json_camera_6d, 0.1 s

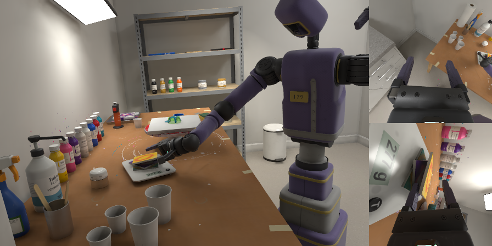R -124 125 1055, -83 30 47, -46 -85 -27, 48. L 405 -212 556, -69 64 -33, -54 -15 83, 68. Camera 448, -8 -96 -25
{"right": {"position": [-0.124, 0.125, 1.055], "rotation": [-0.313, 0.439, -0.843, -0.460, -0.846, -0.270], "gripper": 0.048}, "left": {"position": [0.405, -0.212, 0.556], "rotation": [-0.482, -0.748, -0.455, -0.540, -0.155, 0.827], "gripper": 0.068}}

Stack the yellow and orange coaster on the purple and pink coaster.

{"right": {"position": [-0.124, 0.125, 1.055], "rotation": [-0.312, 0.439, -0.842, -0.460, -0.846, -0.270], "gripper": 0.048}, "left": {"position": [0.405, -0.212, 0.556], "rotation": [-0.481, -0.749, -0.455, -0.540, -0.155, 0.827], "gripper": 0.068}}
